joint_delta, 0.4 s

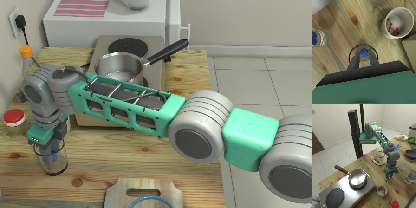R joints 70 72 6 24 0 67 -9, 309 -685 53, 6 -18 -98, -88 -48 3, 31. Torso joints 467. Camera 509 -37 771, -51 -55 -66, -74 68 0

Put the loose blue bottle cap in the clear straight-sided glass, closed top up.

R501546471474494515504497
